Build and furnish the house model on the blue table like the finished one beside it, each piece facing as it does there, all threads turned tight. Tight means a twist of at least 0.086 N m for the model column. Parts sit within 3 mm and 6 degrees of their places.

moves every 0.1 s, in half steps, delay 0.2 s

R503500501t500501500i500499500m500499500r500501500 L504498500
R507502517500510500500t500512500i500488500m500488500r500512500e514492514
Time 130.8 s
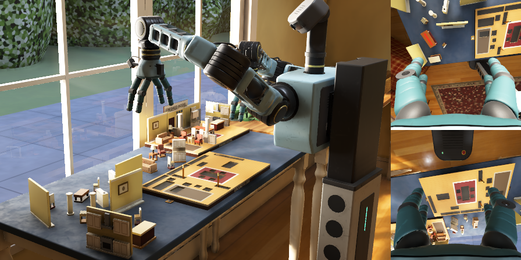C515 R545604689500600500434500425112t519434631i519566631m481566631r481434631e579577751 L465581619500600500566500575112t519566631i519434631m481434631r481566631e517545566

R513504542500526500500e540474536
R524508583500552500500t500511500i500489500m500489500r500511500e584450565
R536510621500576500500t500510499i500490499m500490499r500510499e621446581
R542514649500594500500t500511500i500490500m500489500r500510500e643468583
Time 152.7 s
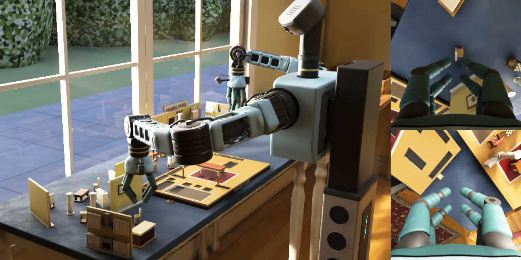C515 R542616767500600500477500597017t519483631i519516631m481516631r481483631e616577754 L457650608500600500401500484016t519516631i519484631m481485631r481516631e495587542

L502540499
L502526499
hold
hold
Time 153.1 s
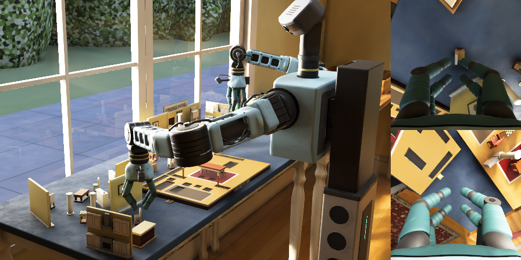C515 R542616767500600500477500597017t519483631i519516631m481516631r481483631e616577754 L457657608500600500401500484016t519516631i519484631m481485631r481516631e495589543

L502500499t500496500i500505500m500504500r500496500
hold
Lm500504500r500495500
Lt500496500i500505500m500505500r500495500
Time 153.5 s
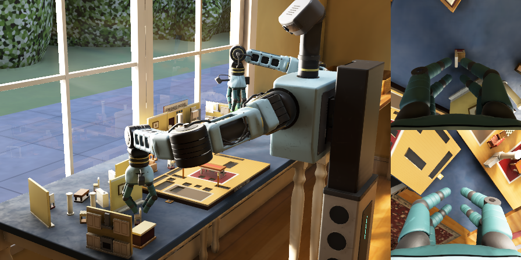C515 R542616767500600500477500597017t519483631i519516631m481516631r481483631e616577754 L457658608500600500401500484010t519513631i519487631m481487631r481514631e495589543

Li500505500r500496500
Lt500496500m500504500r500495500
Lt500498500m500505500r500495500
Lt500501500i500499500
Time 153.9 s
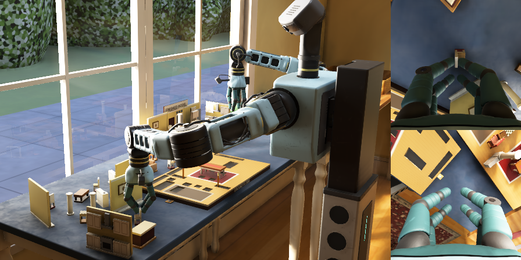C515 R542616767500600500477500597017t519483631i519516631m481516631r481483631e616577754 L457658608500600500401500484003t519510631i519491631m481491631r481509631e495589543

Lt500498499i500505498m500502499r500498499
Lt500494497i500511495m500508496r500492496
Lt500490495i500517492m500513492r500486492
Lt500489495m500514492r500486492
Lt500490496
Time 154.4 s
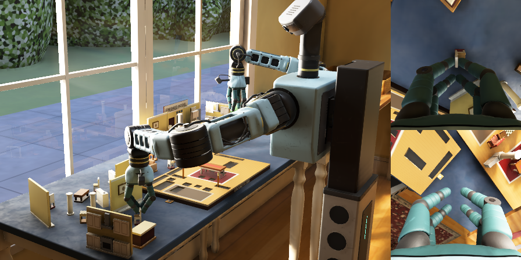C515 R542616767500600500477500597017t519483631i519516631m481516631r481483631e616577754 L457658608500600500401500484001t519509630i519492631m481494631r481506631e495589543

hold
hold
L502492499
L505482502500502500500
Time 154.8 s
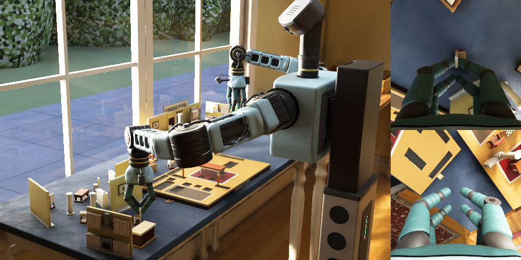C515 R542616767500600500477500597017t519483631i519516631m481516631r481483631e616577754 L457658608500600500401500484000t519509630i519493631m481494630r481505630e495589543

L517466515500516500500
L534452536500534500500
L560450569500564500500
L584456598498590501500
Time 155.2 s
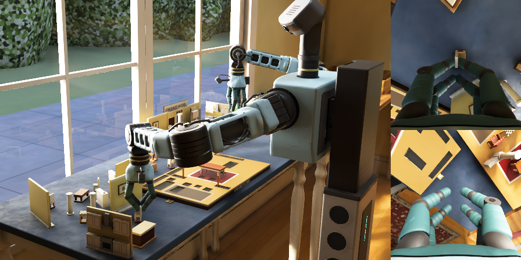C515 R542616767500600500477500597017t519483631i519516631m481516631r481483631e616577754 L458654609500600500401500488000t519509630i519493631m481494630r481505630e494588543

L601466619498610501500e454520572
L609474627500618500500
L612476630500620500500
L614478629500622500500
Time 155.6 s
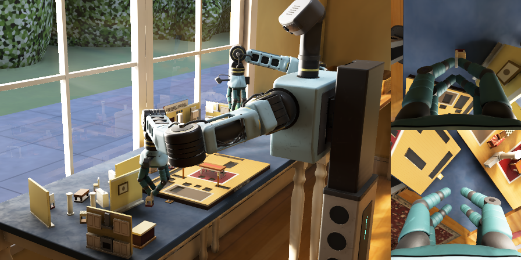C515 R542616767500600500477500597017t519483631i519516631m481516631r481483631e616577754 L471647625499600499408500538000t519509630i519493631m481494630r481505630e488591553

L617478630500622500500
L614478629499622498500
L614478629499622498500
L613478627499620498500
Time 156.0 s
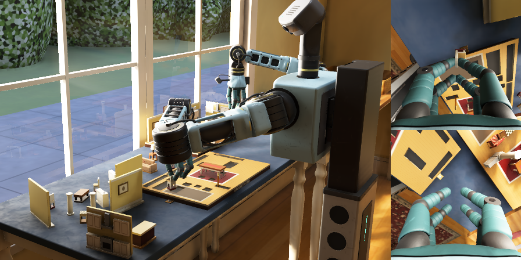C515 R542616767500600500477500597017t519483631i519516631m481516631r481483631e616577754 L490644647499600499454500589000t519509630i519493631m481494630r481505630e481596575

L609482622499614498500
L601490613499604498500
L582506592502586499500
L562522568502566499500
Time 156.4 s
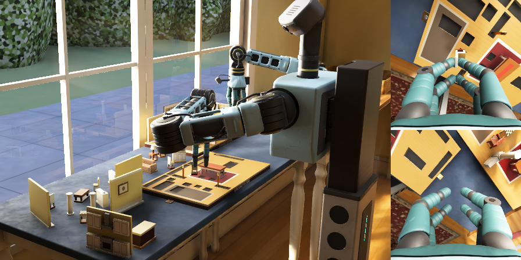C515 R542616767500600500477500597017t519483631i519516631m481516631r481483631e616577754 L508641668498600498520502598000t519509630i519493631m481494630r481505630e482596602

L535542540502540499500
L516556517
L503552503
L501538497
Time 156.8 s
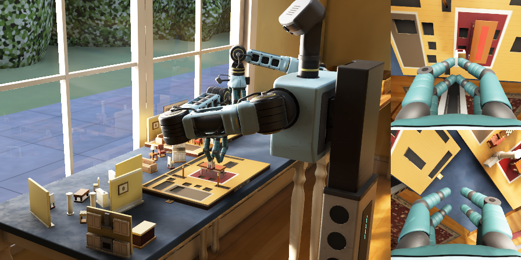C515 R542616767500600500477500597017t519483631i519516631m481516631r481483631e616577754 L518645680498600498554503584000t519509630i519493631m481494630r481505630e485597612

L499522498
L499512498
hold
hold
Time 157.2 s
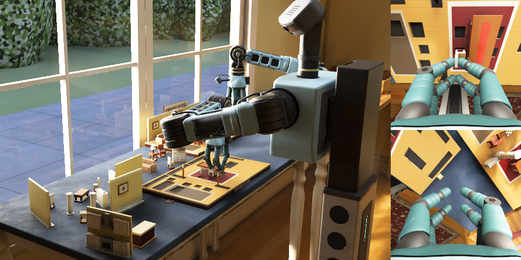C515 R542616767500600500477500597017t519483631i519516631m481516631r481483631e616577754 L518651680498600499555502584000t519509630i519493631m481494630r481505630e486599612

hold
L501500497
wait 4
L500498496
hold
hold
L499500496
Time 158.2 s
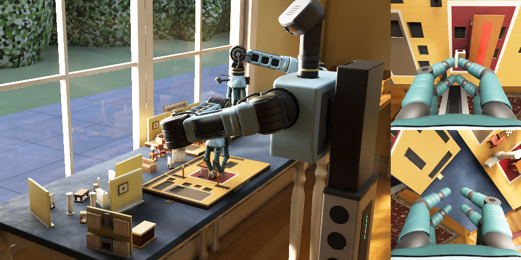C515 R542616767500600500477500597017t519483631i519516631m481516631r481483631e616577754 L518652680498600499555502584000t519509630i519493631m481494630r481505630e486599612

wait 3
L501500497
L501502497
L501506497
L500508496
L500508496
